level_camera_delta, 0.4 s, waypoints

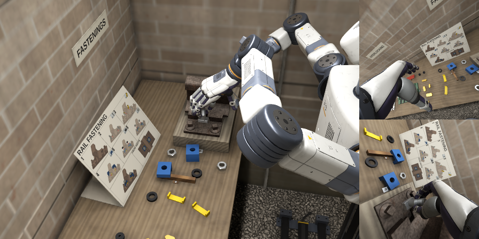R 44 1051 1224, -8 95 31, -97 0 -26, 14, tips 15 33 124, 24 63 125, 6 61 125, -10 43 56, -22 42 51. L 63 720 862, 0 100 0, 100 0 -6, 96, tips 15 12 123, 21 -106 124, 4 -106 125, -13 -107 122, -28 -104 102. Base. Camera 1223, -4 66 75, 100 6 0

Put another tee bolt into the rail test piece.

R504506522500497500486t501515495i498491497m500493497r500500500l500500500 L500500499 B500500500
